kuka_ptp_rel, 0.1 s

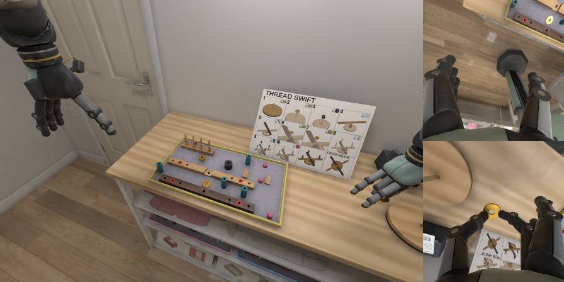R joints 119 60 -126 86 -81 15 8, 534 -474 128, 0 1 -100, -25 97 1, 17, tips 0 -18 144, 23 79 145, 0 16 146, -23 79 145. L joints -15 143 25 103 -76 49 -141, 471 361 356, 0 0 -100, 0 -100 0, 126, tips 0 76 145, 23 -74 147, 0 -74 147, -23 -74 147. Torso joints 729. Base. Camera 141 5 617, 77 9 -64, 11 -99 0

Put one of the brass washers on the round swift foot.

R: PTP_REL {A1 0.02, A2 -0.08, A3 0.04, A4 0.10, A5 -0.04, A6 -0.02, A7 0.16}
R: GRIP(2.3)
L: PTP_REL {A1 -0.01, A2 -0.08, A3 -0.13, A4 -0.08, A5 0.01, A6 -0.03, A7 -0.17}
SET_base({forward -2.2, left -7.1, turn_left -1.52})
